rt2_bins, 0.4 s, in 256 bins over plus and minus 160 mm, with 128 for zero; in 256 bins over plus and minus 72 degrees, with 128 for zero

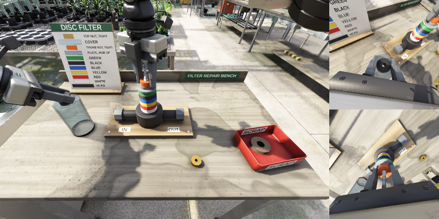R 468 53 182, 0 0 -100, -51 -86 0, 35. L 441 288 146, 50 -49 -71, -70 -71 0, 35. Base. Head 0 43. Camera 123 0 392, 73 0 -69, 0 -100 0

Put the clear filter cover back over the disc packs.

0 128 128 128 128 128 88 198 128 128 128 128 128 128 196 128 128 128 128 128
